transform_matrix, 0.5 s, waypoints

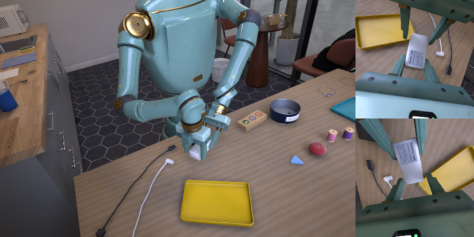R 469 -301 102, 0 1 -100, 96 28 0, 60. L 449 -234 91, 20 -71 -67, -96 -27 1, 45. Camera 913 -635 668, -68 43 -59, 60 79 -11
right matrix: -0.280 0.960 -0.001 0.469 0.960 0.280 0.008 -0.301 0.008 0.001 -1.000 0.102; gripper: 0.060
left matrix: 0.188 -0.962 0.196 0.449 -0.646 -0.271 -0.713 -0.234 0.739 0.008 -0.673 0.091; gripper: 0.045

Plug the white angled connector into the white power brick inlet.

right matrix: -0.358 0.933 0.027 0.408 0.934 0.358 0.016 -0.352 0.005 0.031 -1.000 0.095
left matrix: 0.187 -0.963 0.196 0.449 -0.645 -0.271 -0.714 -0.234 0.741 0.007 -0.672 0.092; gripper: 0.035
